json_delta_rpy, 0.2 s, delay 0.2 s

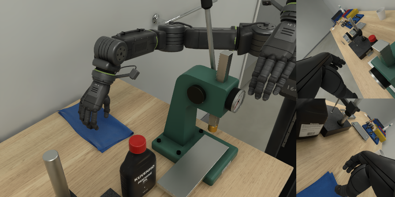R 615 -429 999, -6 -5 -100, 98 20 -7, 39, tips 12 14 104, 17 65 105, 4 65 105, -11 66 102, -23 67 91. L 469 -67 1218, 0 0 -100, -100 0 0, 81, tips 13 10 103, 18 -89 104, 3 -90 105, -11 -90 102, -24 -88 86. Camera 964 60 1513, -60 -53 -60, -66 75 0

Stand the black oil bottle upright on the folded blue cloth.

{"right": {"position": {"x": 0.6, "y": 1.8, "z": 2.4}, "rotation": {"roll": -0.2, "pitch": -0.1, "yaw": 0.8}, "grip": 0.51, "thumb": {"thumb_x": -0.1, "thumb_y": -2.9, "thumb_z": 0.0}, "index": {"index_x": 0.0, "index_y": 3.0, "index_z": 0.0}, "middle": {"middle_x": 0.0, "middle_y": 3.0, "middle_z": 0.0}, "ring": {"ring_x": 0.0, "ring_y": 2.4, "ring_z": 0.0}, "little": {"little_x": 0.0, "little_y": 2.7, "little_z": 0.0}}}
